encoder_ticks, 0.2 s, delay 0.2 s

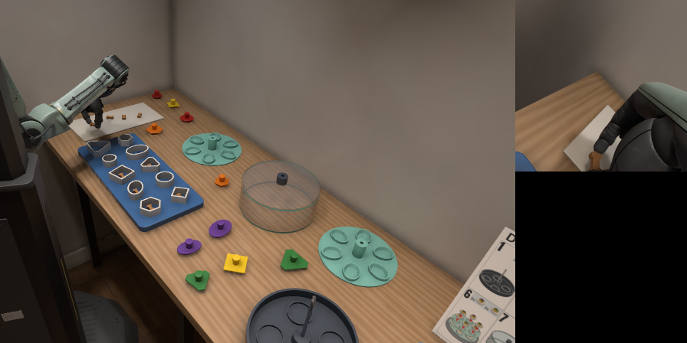R joints 51 5 106 40 -106 -77, 421 -217 86, 2 1 -100, 77 64 2, 12, tips 20 34 149, 21 76 150, 8 54 76, -13 51 68. Torso joints 774. Base. Camera -919 -326 812, 75 -31 -58, -31 -95 10
2625,2101,3259,2501,838,1172,12,20,34,149,21,76,150,8,54,76,-13,51,68,774,0,0,2048

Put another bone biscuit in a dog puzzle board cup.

2774,2004,3371,2494,845,1209,0,20,44,146,22,67,148,8,54,77,-13,51,68,774,0,0,2048
